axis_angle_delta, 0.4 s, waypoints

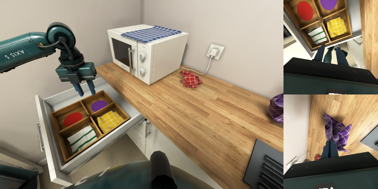R 478 -545 331, 34 0 -94, -94 7 -33, 3. L 405 281 300, 0 1 -100, 27 -96 0, 37. Base. Head 8 42. Camera 112 12 585, 73 10 -67, 14 -99 0

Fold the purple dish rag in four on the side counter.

right position: 0.7 5.0 4.8; rotation: 0.04 0.42 -0.90 15.4; gripper: 0.5
left position: 0.0 0.0 0.0
base: 0.0 0.0 0.0
head: 0.1 -0.1
